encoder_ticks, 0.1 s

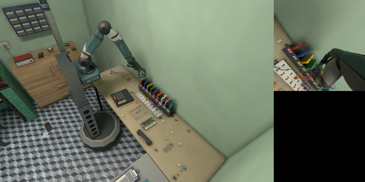R joints 29 31 122 -10 -38, 502 -255 291, -10 -37 -92, 99 2 -11, 1, tips 19 36 107, 18 59 108, 6 45 63. Torso joints 806. Base. Camera -174 -1107 1249, 40 56 -73, 82 -57 1
2378,2402,3438,1936,1612,1,19,36,107,18,59,108,6,45,63,806,0,0,2048

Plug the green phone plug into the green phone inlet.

2391,2397,3464,1904,1601,0,20,59,91,24,36,89,6,45,63,806,0,0,2048
